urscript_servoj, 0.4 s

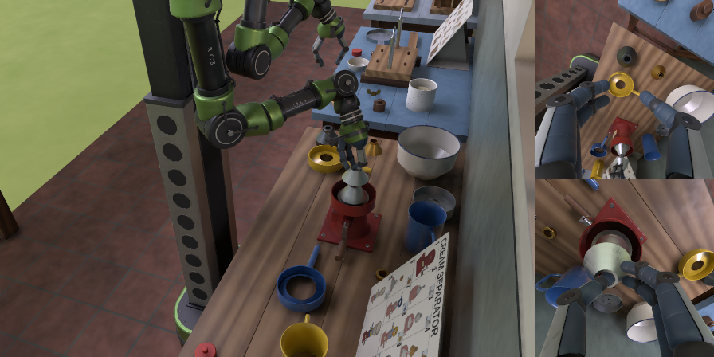R joints -48 -3 100 -37 -92 -93, 375 20 236, -1 8 -100, -76 65 6, 3, tips 0 -17 144, 12 3 144, -12 2 146. L joints 74 -26 137 31 -86 131, 203 441 350, 0 0 -100, 94 34 0, 40, tips 0 29 146, 12 -28 146, -12 -28 146. Torso joints 816. Base. Camera 540 -1064 1041, -29 73 -62, 94 34 -3
servoj([-0.8353, -0.0545, 1.7376, -0.6381, -1.6021, -1.6192]) # right
rq_move(249) # right
set_thumb([0.000, -0.017, 0.144]) # right
set_index([0.012, 0.003, 0.144]) # right
set_middle([-0.012, 0.002, 0.146]) # right
servoj([1.2915, -0.4490, 2.3930, 0.5482, -1.4989, 2.2875]) # left
rq_move(174) # left
set_thumb([0.000, 0.029, 0.146]) # left
set_index([0.012, -0.028, 0.146]) # left
set_middle([-0.012, -0.028, 0.146]) # left
set_torso([0.816])
set_base([0.000, 0.000, 0.0000])

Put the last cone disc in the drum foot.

servoj([-0.8338, -0.0568, 1.7316, -0.6345, -1.5912, -1.6128]) # right
rq_move(236) # right
set_thumb([0.000, -0.021, 0.144]) # right
set_index([0.012, 0.007, 0.144]) # right
set_middle([-0.012, 0.007, 0.146]) # right
set_index([0.012, -0.028, 0.147]) # left
set_middle([-0.012, -0.028, 0.147]) # left
set_base([0.000, 0.000, -0.0004])
